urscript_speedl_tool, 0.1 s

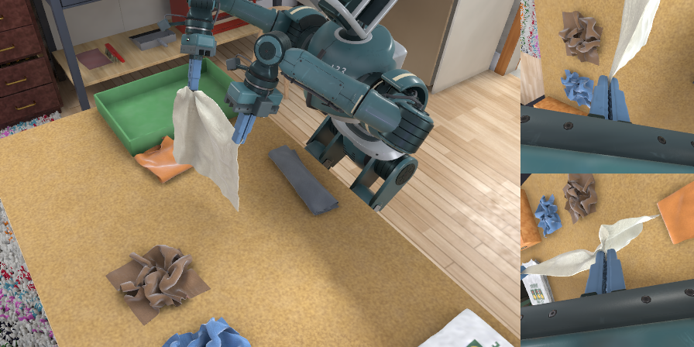R -162 673 1028, -12 84 -52, -46 42 79, 2. L -41 673 825, -33 92 -20, 79 39 47, 2. Base. Camera 999, 0 69 73, 100 -1 0

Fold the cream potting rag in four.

speedl(in_tool([-0.153, -0.028, -0.032, -0.01, -0.19, 0.01]), a=5) # right
rq_move(247) # right
speedl(in_tool([-0.040, 0.149, -0.051, -0.24, 0.01, 0.00]), a=5) # left
rq_move(247) # left
set_base([0.000, 0.000, 0.00])
